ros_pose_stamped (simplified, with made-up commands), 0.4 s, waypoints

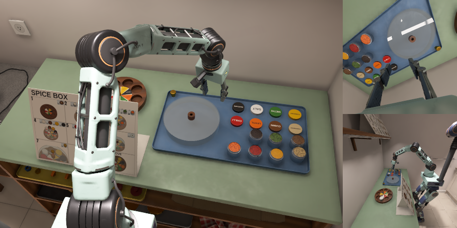R 594 -202 196, 19 -7 -98, 29 96 -1, 60. Base. Camera -165 -257 1043, 59 18 -79, 22 -97 -6
pose: {position: {x: 0.5944, y: -0.2018, z: 0.1964}, orientation: {x: 0.147, y: 0.984, z: -0.018, w: 0.101}}
gripper: {position: 0.0597}
base: {forward: 0.0000, left: 0.0000, turn_left: 0.000}

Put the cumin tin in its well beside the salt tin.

pose: {position: {x: 0.5706, y: -0.3502, z: 0.1804}, orientation: {x: 0.170, y: 0.979, z: -0.022, w: 0.108}}
base: {forward: 0.0000, left: 0.0002, turn_left: 0.000}
